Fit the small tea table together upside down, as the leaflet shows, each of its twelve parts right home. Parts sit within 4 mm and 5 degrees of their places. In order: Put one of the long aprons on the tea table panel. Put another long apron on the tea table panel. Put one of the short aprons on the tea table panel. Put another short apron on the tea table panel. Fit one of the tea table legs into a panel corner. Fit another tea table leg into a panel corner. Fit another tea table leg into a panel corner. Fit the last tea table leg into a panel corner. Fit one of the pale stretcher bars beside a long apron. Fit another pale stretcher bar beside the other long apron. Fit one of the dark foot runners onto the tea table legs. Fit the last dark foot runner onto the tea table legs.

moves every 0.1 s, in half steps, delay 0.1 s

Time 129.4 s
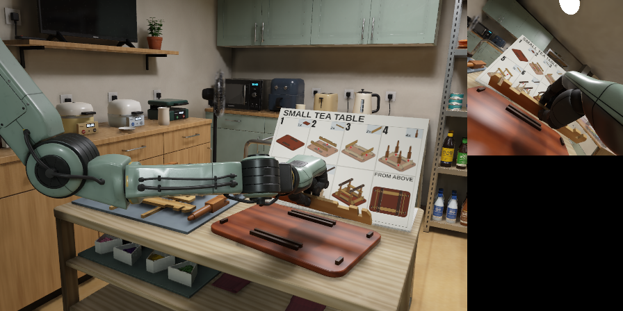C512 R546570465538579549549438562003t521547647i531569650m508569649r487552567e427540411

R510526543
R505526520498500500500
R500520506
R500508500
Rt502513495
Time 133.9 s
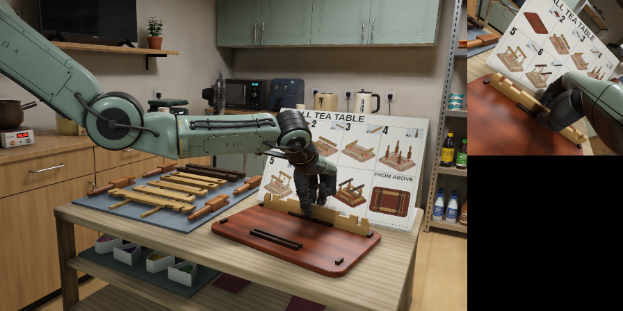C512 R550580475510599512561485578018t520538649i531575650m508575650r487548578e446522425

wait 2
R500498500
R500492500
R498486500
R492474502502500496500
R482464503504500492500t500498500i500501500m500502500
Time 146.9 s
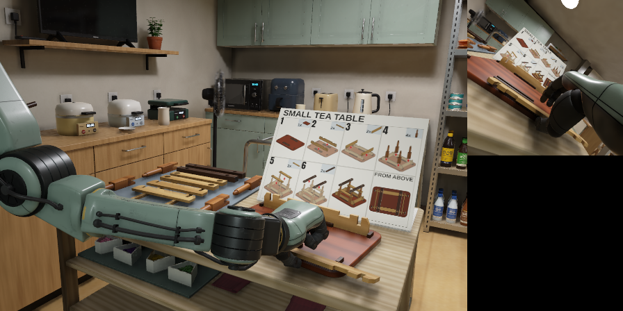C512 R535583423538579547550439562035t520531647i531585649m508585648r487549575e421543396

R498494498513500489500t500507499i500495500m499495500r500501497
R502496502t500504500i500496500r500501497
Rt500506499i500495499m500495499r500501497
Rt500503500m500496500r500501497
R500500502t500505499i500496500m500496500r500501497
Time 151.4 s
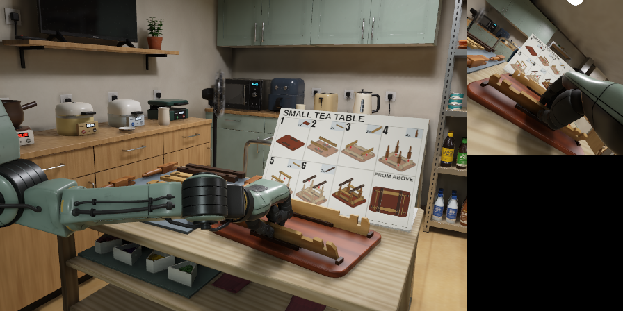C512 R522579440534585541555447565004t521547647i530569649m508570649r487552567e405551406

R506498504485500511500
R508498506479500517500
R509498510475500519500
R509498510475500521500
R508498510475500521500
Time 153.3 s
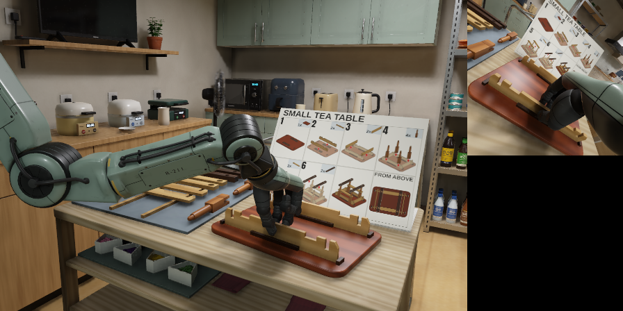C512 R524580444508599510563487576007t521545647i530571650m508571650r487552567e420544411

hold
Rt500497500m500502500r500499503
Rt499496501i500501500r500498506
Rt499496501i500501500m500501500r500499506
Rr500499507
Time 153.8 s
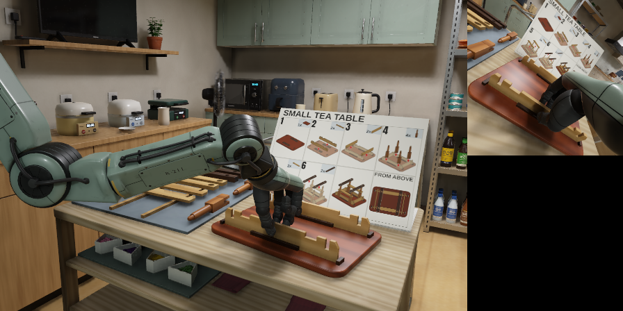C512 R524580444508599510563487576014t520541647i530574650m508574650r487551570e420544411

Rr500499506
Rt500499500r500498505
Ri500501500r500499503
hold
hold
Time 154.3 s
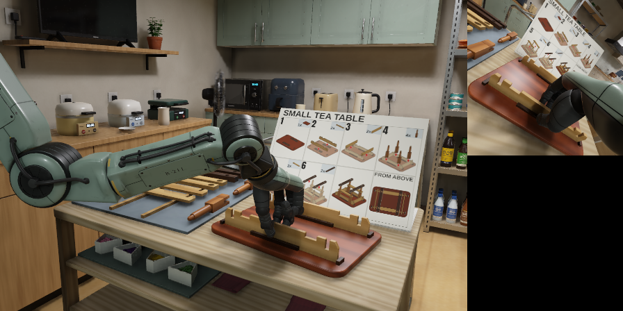C512 R524580444508599510563487576018t520538648i530575650m508575650r487548579e420544411

R500496500
R500490500
R498478502500500498500
R492464506502498496500
R481452515504498490500t500495500i500504500m500505500
R469446526509498480500t500492500i500508500m500508500
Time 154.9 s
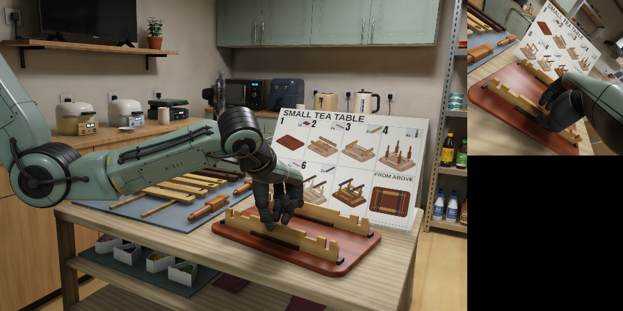C512 R524575444510599510563486577018t520538648i530575650m508575650r487548579e420544411

R452450540511496475500t500489500i500510500m500511500
R439458553513494471500t500489500i500511500m500511500
R431468563514494469500t500491500
R425478568513494471500
R420484574513494473500
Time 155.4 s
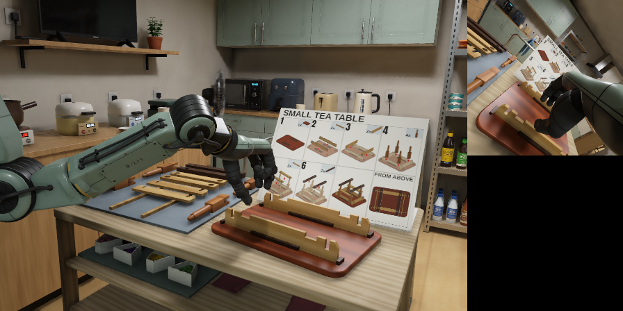C512 R509562458535591522552461576048t520523648i530590650m508590650r487548579e395554413

R418490576513496475500
R418496576511496479500
R420498576507494484500
R422500578502494494500
R424502578496496508500
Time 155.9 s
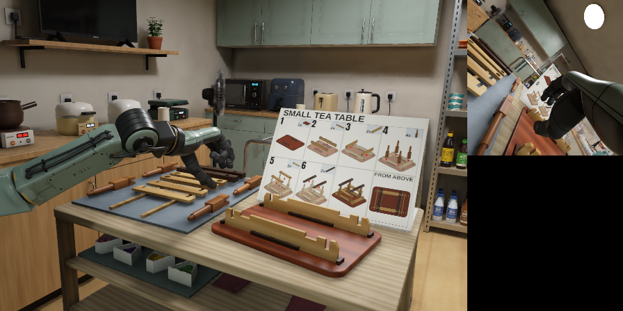C512 R489559477550581531541446574050t520521648i530590650m508590650r487548579e374557412

R428504579489496517500
R430504579487494523500
R432508577485494527500
R434512573481494529500
R439518569480494531500
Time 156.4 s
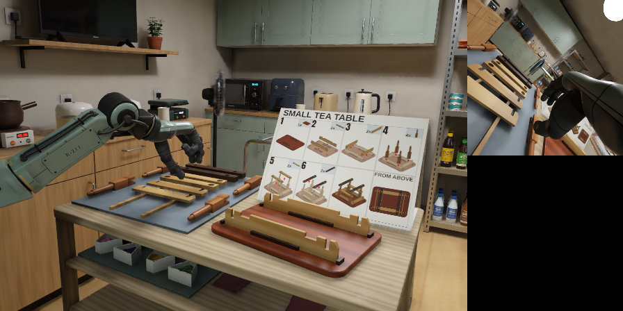C512 R468561498536590523545461580050t520521648i530590650m508590650r487548579e374557414

R447524563480494531500
R455532556480496531500
R464538546483496529500
R472542535485496525500
R481540523489496517500
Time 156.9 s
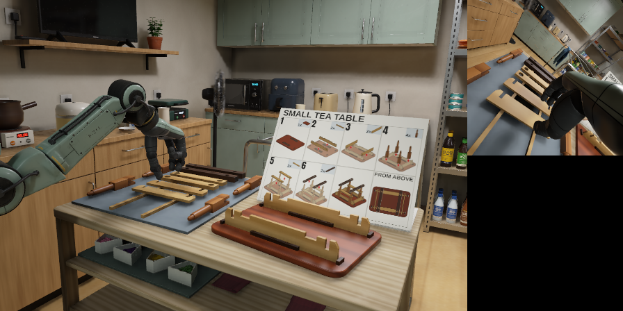C512 R453569513509599505549491587050t520521648i530590650m508590650r487548579e385555426

R491532512496498510500
R496522504
R500512500
hold
hold
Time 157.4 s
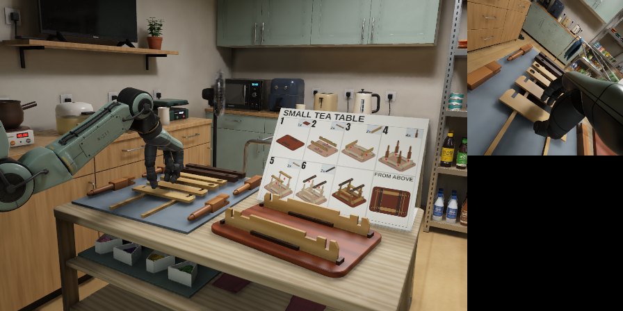C512 R450577516500600500548500588050t520521648i530590650m508590650r487548579e386554429

hold
R498512498
R498522498
R500528498
R500528498498500500500
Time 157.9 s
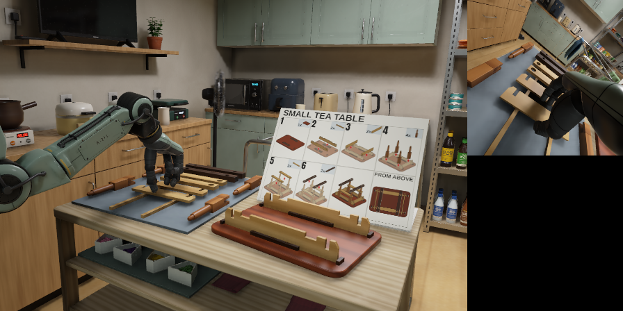C512 R450580516500600500548500588050t520521648i530590650m508590650r487548579e386554428

R496520492
R493510488
R491506486
R492506490
R498508496
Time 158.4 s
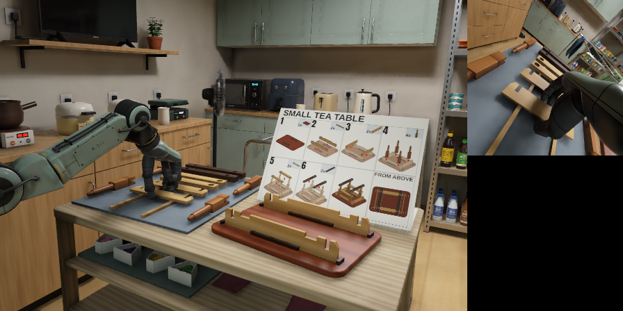C512 R448584513500600500548500588050t520521648i530590650m508590650r487548579e383555425

R502508500
R502504502
hold
hold
Rt500502500i500499500m500498500
Rt500505500i500496500m500495500
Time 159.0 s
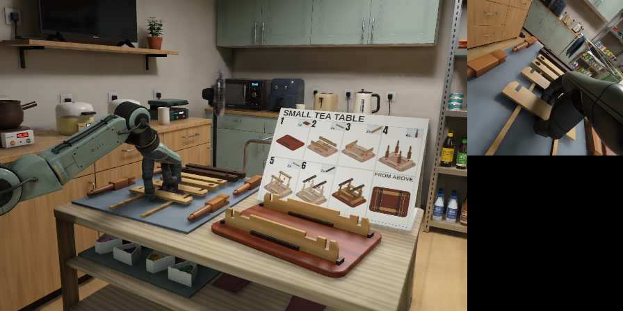C512 R448585513500600499548500588049t520522648i530590650m508590650r487548579e383555425

Ri500492500
Rt500504500i500496500m500495500
Rt500503500i500496500m500495500
Rt500502500i500499500m500499500
Rt500508499i500497500m500498499r500500498
Rt501514498i499495499m500495498r500500496
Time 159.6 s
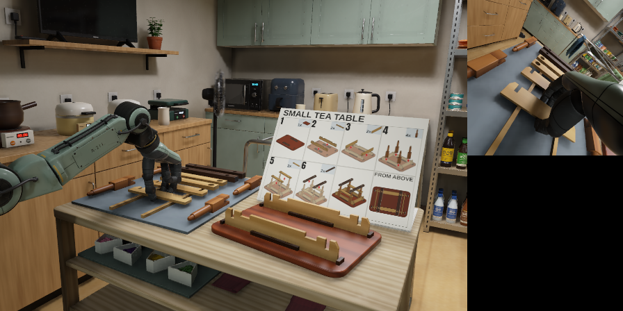C512 R448585513500600499548500588040t520525648i531584650m508584650r487548579e383555425

Ri499494499m500494498
R500498500t501515497i499491498m500492497r500500496
R500492500m500491498r500500497
R500480500r500500497
R500470500r500501497
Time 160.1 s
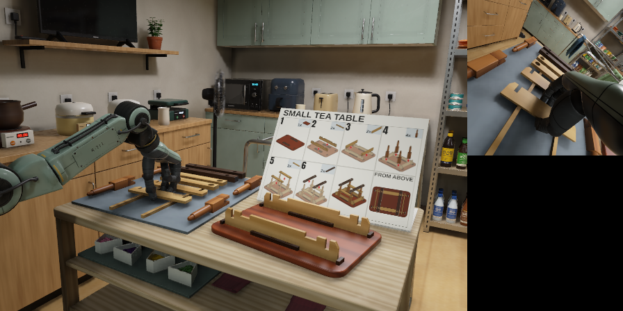C512 R448585513500600499548500588037t520528649i530584650m508584650r487548574e383555425

R500470500
R500474500r500501497
R500486500
R500496500r500501498
hold
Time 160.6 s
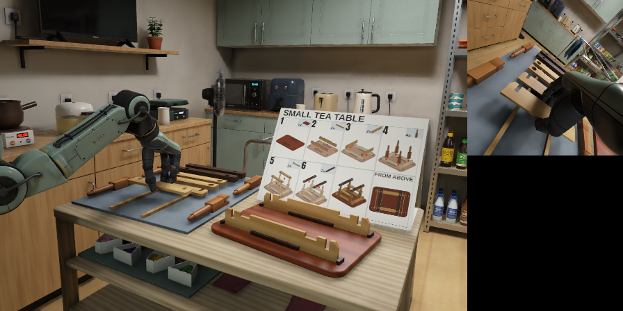C512 R448578513500600500548500588037t520527649i530584650m508583650r487550569e384555426

Rr500502499
hold
R504496496502502498500
R510492492504508496500
R519486485508516492500
R527482479512522491500
R535480474515526489500
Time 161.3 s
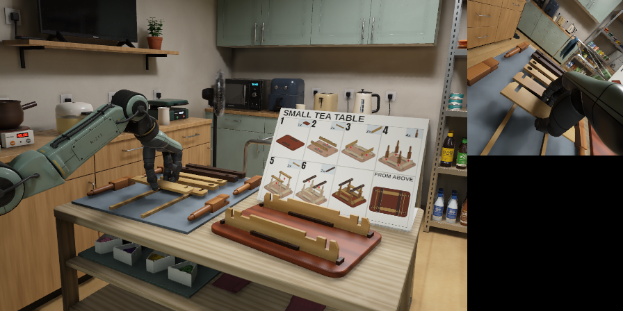C512 R451576511503600503553496584037t520527649i530584650m508583650r487552568e383555425

R542480468515528487500
R550482462515530485500
R558484461515530485500
R564484457515528487500
R570484451517528487500
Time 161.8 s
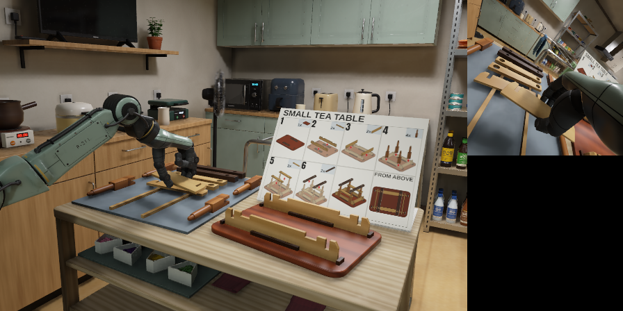C512 R464571503517597515572477565037t520527649i530584650m508583650r487552568e378557418

R577486448515530485500
R581488446513530487500
R583486446508528492500
R587488446504528500500
R589490446500530508500
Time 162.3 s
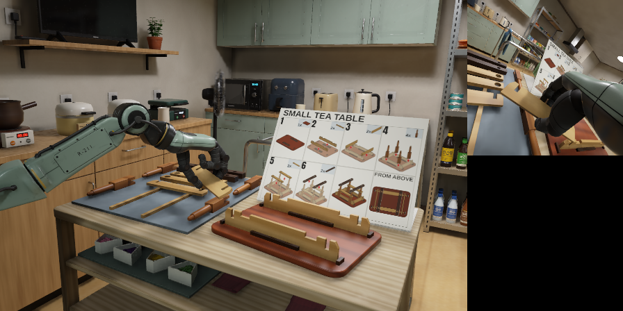C512 R487567489532593521584462540037t520527649i530583650m508583650r487552568e379557417

R589490446495530514500
R585490450495528518500
R580492454493530520500
R574496460493530520500
R568498463493530520500
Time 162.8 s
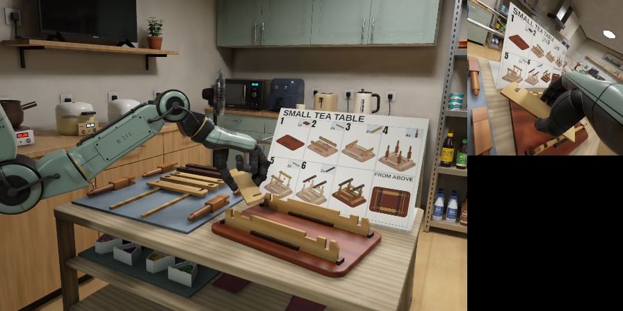C512 R510565475523597511596476516037t520527649i530583650m508583650r487552568e398552425

R560500467493530520500
R552504470493528520500
R543510476493526518500
R537516482493526516500
R525522487495518512500
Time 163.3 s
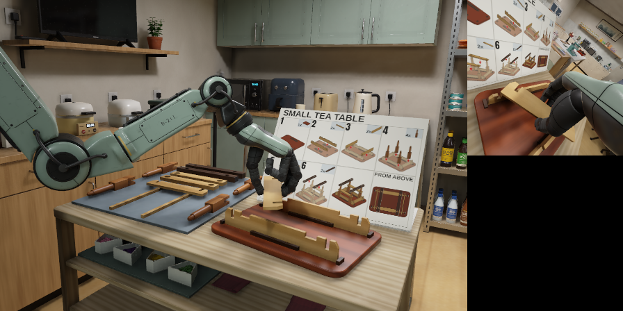C512 R525566466506600501599495490037t520527649i530583650m508583650r487552568e418542432

R514524491498510506500
R506520494498506502500
R500512498
R500506502
hold
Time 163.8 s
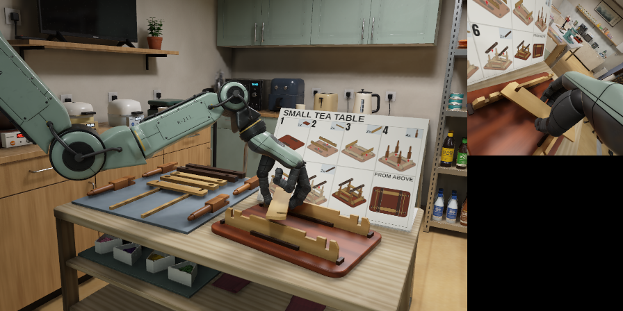C512 R529572464499600498598500480037t520527649i530584650m508583650r487552568e423539434

R500500500
hold
hold
R498502500
R498506500
R500510500502500500500
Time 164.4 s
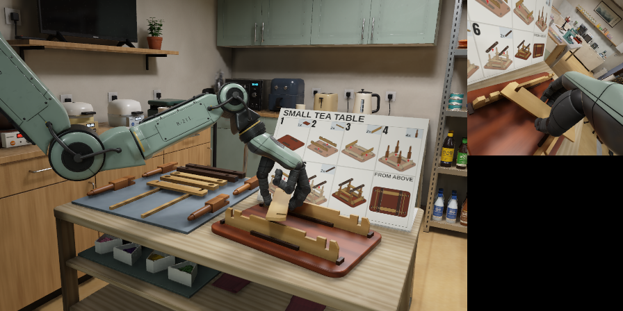C512 R529572464500600498598500480037t520527649i530584650m508583650r487552568e423539434

R500512500
R500512500
R500508500t501512498i500494499m500494498
Rt500504500i500498500m500498500
Rt500499500i500501500m500501500
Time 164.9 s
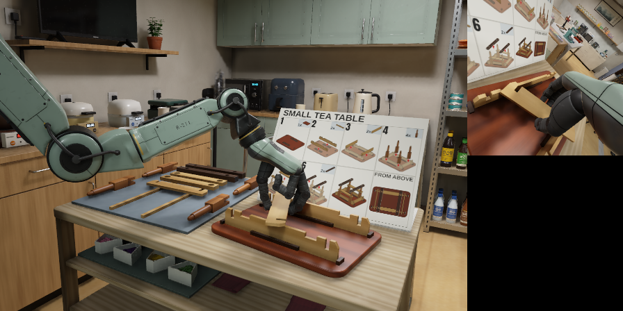C512 R529575464499600499598500480037t520527649i531584650m508583650r487552568e422540433

hold
Ri500501500m500501500
Rt500499500i500501500m500501500
Rt500497500i500503500m500503500
Rt500496500i500503500m500503500
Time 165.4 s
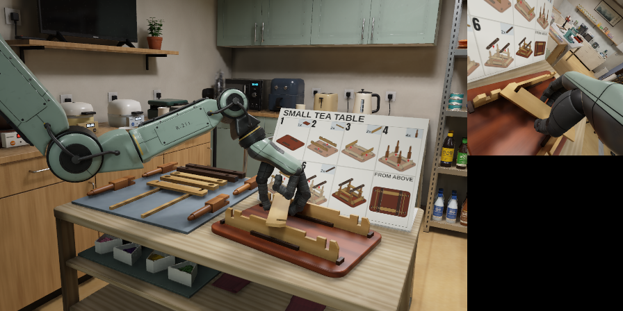C512 R529575464499600499598500480042t519525649i531586650m508586650r487552568e422540433

Rt500498500m500504500r500499502
Rr500498506
R498502500t500501500i500501500m500501500r500499506
R496502500498500494500m500500499r500499507
R494502502499500484500r500499506
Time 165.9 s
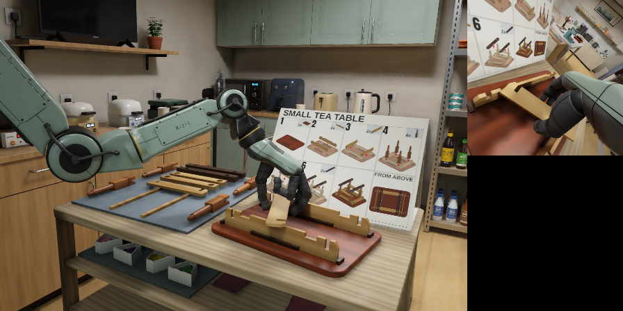C512 R529576464500600499598500480048t519523649i531589650m508590650r487550574e422540433

R494504502499502480500r500498504
R494506502497502480500r500499502
R494504502493500474500
R494504502492500468500r500500501
R492504502492500466500
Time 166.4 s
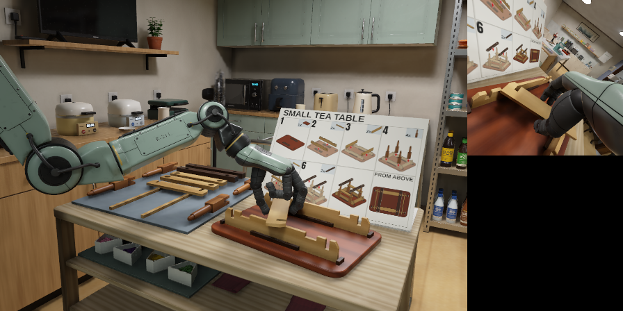C512 R528576464521598495595478479047t519523649i531589650m508590650r487548579e413545431

R492502502492500466500t500502500i500498500m500499500
R494502502492500464500t500503500
R496504500492500464500t500507499i500497500m500497500r500500498
R498504500492500464500t500502500i500497500r499500500
R498500502492500466500t500503500i500496500m500496500r500500501
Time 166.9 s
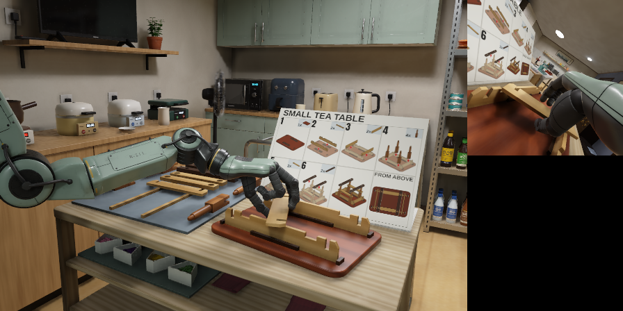C512 R528576464552584489582446482040t520528648i531586650m508588650r487548579e399551428

R498496502493500470500t500502500i500496500m500496500r500500501
R500494502495500476500t500504500i500496500m500496500
R500492500497500486500t500504500i500496500m500496500
R500490500t500501500i500498500m500499500
R502488498t500506499i499496499m500497499r500500498
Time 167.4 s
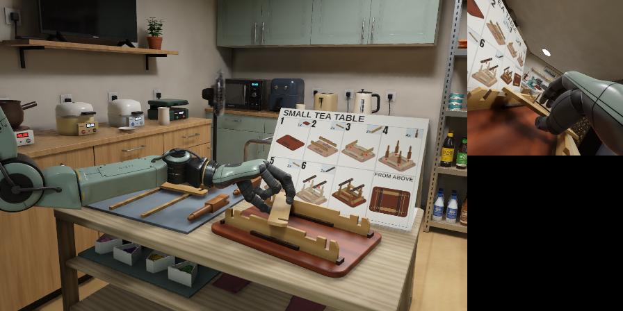C512 R529574464569571485569429485030t520532649i531580650m508582649r486548580e395553427

R502490498t500509498i499495499m500496499r500500496
R502492500t501513497i499493498m500494498
R502494500t501508498i500496499m500496499r500500496
R500494500t501507498i500496499m500496499r500500497
Rt500505499i500497500m500497500r500500497
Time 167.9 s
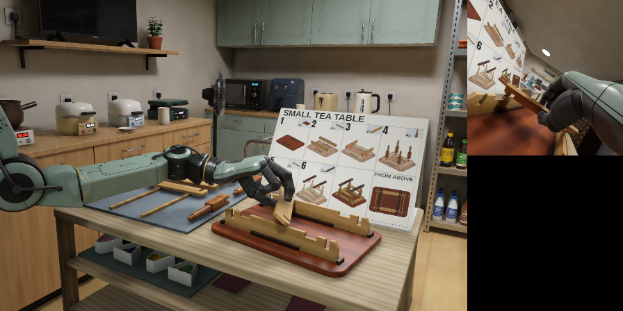C512 R529572464569571485569429485012t521543646i530573648m508576648r486549575e395553427

R500498500t500505499i500497500m500497500r500501497
Ri500497500m500497500r500501497
Rt500504499i500496499m500497499r500501497
Rt500505499i499495499m500497500r500501497
R500498500
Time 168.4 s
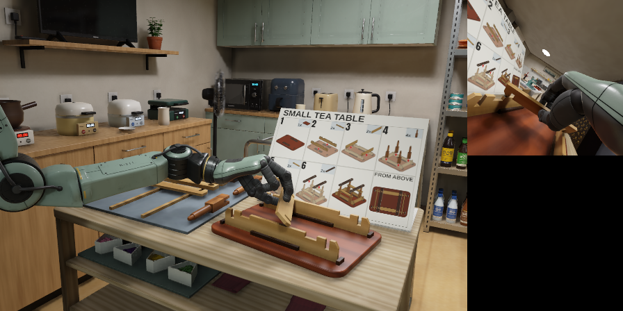C512 R529572464569571485569429485005t521547646i530570648m508571647r486550570e395553427

R500496500t500506499m500497500r500501498
R500488500t500507498i500495499r500502499
R500480500t501507498m499496499
R500480500t501508498i500494499
R500480500
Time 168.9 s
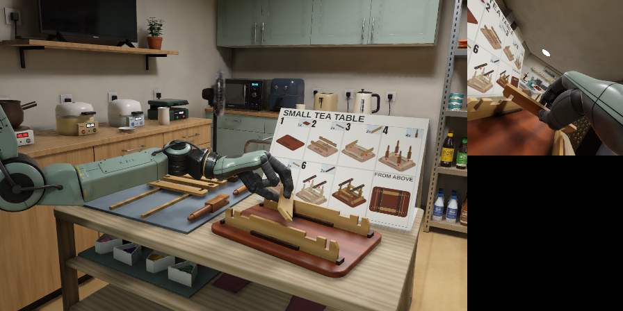C512 R529569464569571485569429485004t520547646i530569649m508571649r486552568e395553427

Rt501509497i499494498m500496498
Ri499493498m500495498
hold
hold
R498494502502502504500
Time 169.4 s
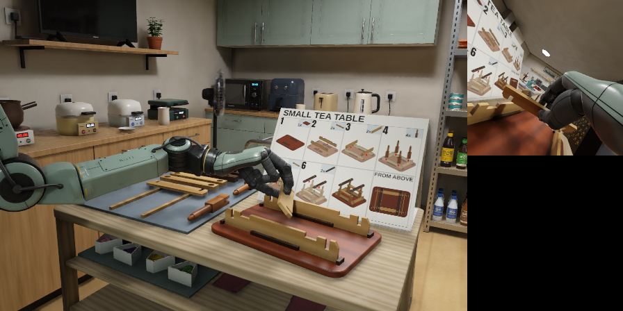C512 R529567464569571485569429485004t520547647i531568650m508570649r486552568e395553427

R496488504504506508500
R496478508507512512500
R491474514511516519500
R485474519513518525500t502511497
R481476523513520527500
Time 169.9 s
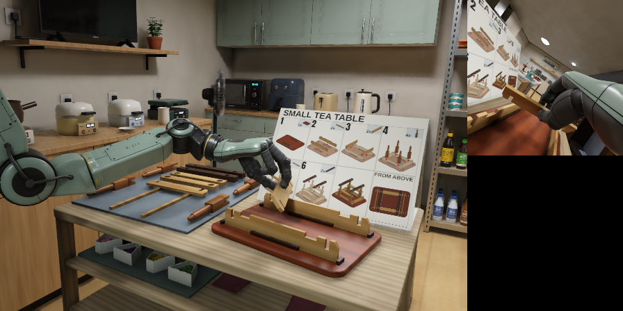C512 R527562466559579484575439473004t520547647i531568650m508570649r486552568e399551430

R479480529513522527500
R476486531513522527500
R474492533513522527500
R474496531513522529500
R479504525513522529500
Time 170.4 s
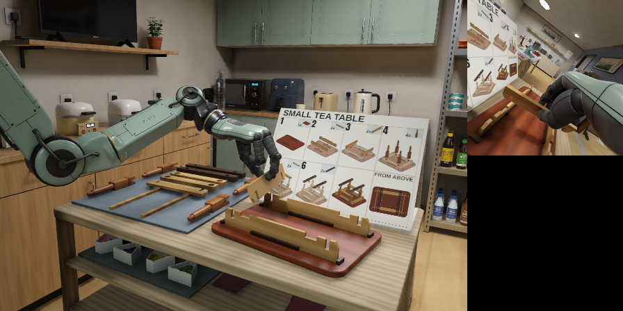C512 R519559474534593485579463451003t521547647i531568650m508570649r486552568e408545441

R483510521513522527500
R487518517513520525500
R491522514511516521500
R494524506507510514500
R496522502504506508500
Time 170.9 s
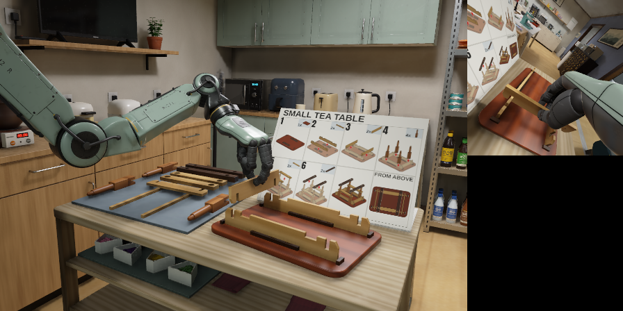C512 R514564479510599492575487435003t521547647i531568650m508570649r486552568e418537449

R498516502502504504500
R500510502i498492497
hold
R500502498
hold
